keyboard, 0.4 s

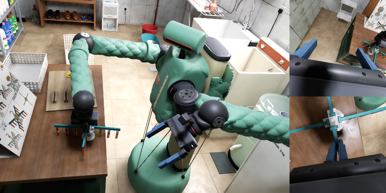R -166 818 737, -1 98 17, 100 0 6, 7. L 112 577 467, -75 62 -22, -29 -2 96, 110. Base. Camera 1770, 8 62 78, 99 -13 0

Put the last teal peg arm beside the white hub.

R> f13 x7
